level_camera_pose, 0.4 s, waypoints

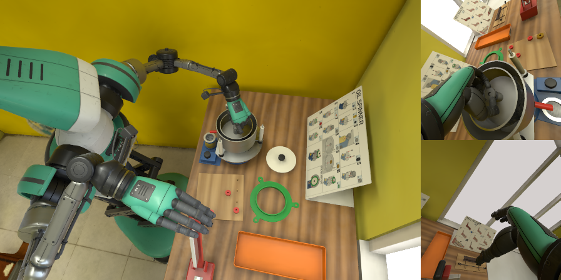R -92 558 148, 46 87 -19, 80 -50 -33, 96, tips 15 -12 123, 21 106 124, 4 106 125, -13 107 122, -28 104 102. L 31 943 597, 0 100 0, -41 0 91, 13, tips 17 -27 107, 17 -65 108, 6 -45 62, -10 -43 56, -22 -42 51. Base. Camera 1129, -7 86 50, 100 8 0
R477640287546587481580450467096t500500500i500500500m500500500r500500500l500500500 L508736399500600500459500591013t500500500i500500500m500500500r500500500l500500500 B500500500

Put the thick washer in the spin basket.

L508737399500600500459500591000t500496498i501506497l501501500
